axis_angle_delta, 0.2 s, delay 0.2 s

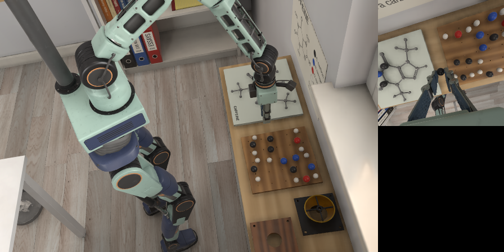R 472 -195 83, 0 0 -100, -37 -93 0, 21. Base. Camera 30 -906 1260, 13 57 -81, 88 -44 -16

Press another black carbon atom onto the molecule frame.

position: 3.6 9.7 0.0; rotation: 0.71 -0.02 0.71 0.7; gripper: 0.0
base: 0.0 0.0 0.0
